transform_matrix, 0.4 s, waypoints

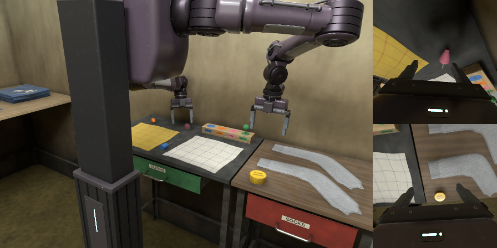R 393 -327 960, 0 0 -100, 0 -100 0, 110. L 540 155 846, -29 -26 -92, 67 -74 0, 86. Base. Camera -557 -554 1327, 79 49 -36, 53 -85 1
right matrix: 1.000 0.000 -0.002 0.393 0.000 -1.000 0.002 -0.327 -0.002 -0.002 -1.000 0.960; gripper: 0.110
left matrix: 0.680 0.672 -0.292 0.540 0.619 -0.740 -0.263 0.155 -0.393 -0.001 -0.919 0.846; gripper: 0.086
base: 0.000 0.000 0.000

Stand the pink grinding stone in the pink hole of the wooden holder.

right matrix: 1.000 0.000 -0.001 0.394 0.000 -1.000 0.001 -0.327 -0.001 -0.001 -1.000 0.960
left matrix: 0.682 0.670 -0.293 0.537 0.617 -0.742 -0.262 0.152 -0.393 -0.002 -0.919 0.819; gripper: 0.096
